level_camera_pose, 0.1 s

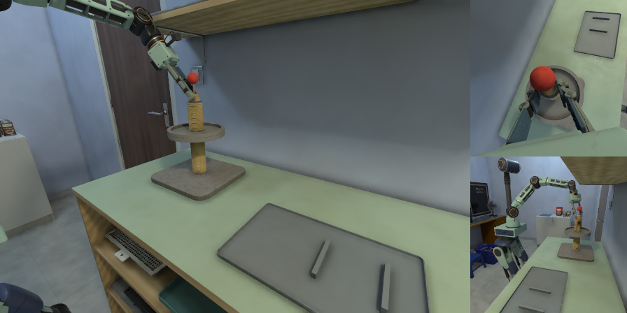R -162 53 818, 56 83 -6, -9 -1 -100, 38. Base. Camera 1232, 0 35 94, 100 1 0
R459513454556583494491499400038 B500500500

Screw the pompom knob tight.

R460513453556582491487499401052
